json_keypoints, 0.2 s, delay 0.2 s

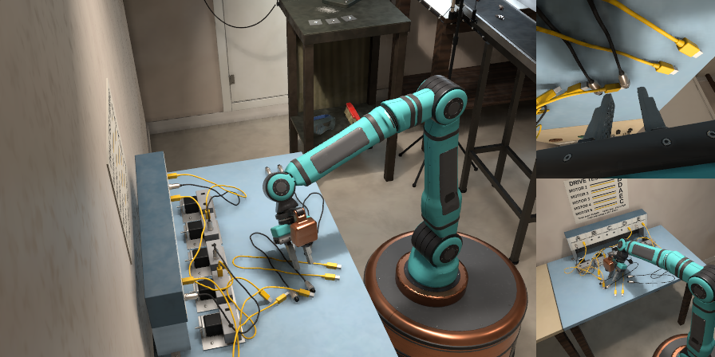R 641 203 67, -10 59 -80, -99 -16 0, 32. Base. Camera 1071 1379 1283, -22 -77 -59, -95 31 -4
{"arm": {"points": [652.0, 132.5, 163.8, 666.4, 207.3, 67.5, 614.7, 198.7, 67.3]}, "base": [0.0, 0.0, 0.000]}

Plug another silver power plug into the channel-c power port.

{"arm": {"points": [652.1, 131.7, 159.1, 663.8, 206.9, 63.3, 617.1, 199.1, 63.2]}}
